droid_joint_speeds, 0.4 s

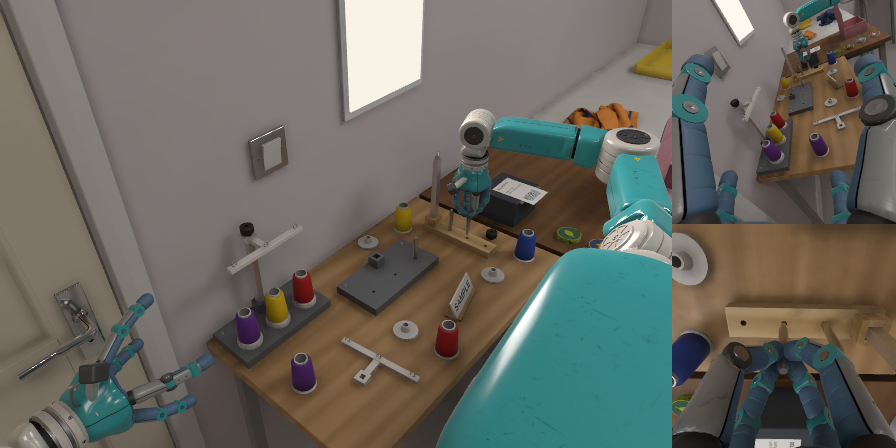R joints 40 87 -35 90 -90 91 -117, 430 -544 100, 0 0 -100, 65 -76 0, 5, tips 0 -9 123, 8 0 123, 0 9 124, -10 0 124. L joints 41 40 13 96 -62 89 -110, 462 245 325, 5 -99 -11, -94 -9 33, 126, tips 0 73 123, 73 0 123, 0 -73 123, -73 0 123. Torso joints 385. Base. Camera 5 450 821, 53 -62 -58, -79 -61 -5

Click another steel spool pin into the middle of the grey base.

[0.21, -0.13, -0.01, 0.43, -0.01, 0.18, 0.57, 1.00, 0.000, 0.015, -0.013, -0.016, 0.000, -0.017, 0.000, -0.018, -0.023, 0.017, 0.000, -0.025, 0.00, 0.00, 0.00, 0.00, 0.00, 0.00, 0.00, 0.00, 0.000, 0.000, 0.000, 0.000, 0.000, 0.000, 0.000, 0.000, 0.000, 0.000, 0.000, 0.000, 0.000, 0.000, 0.000, 0.000]
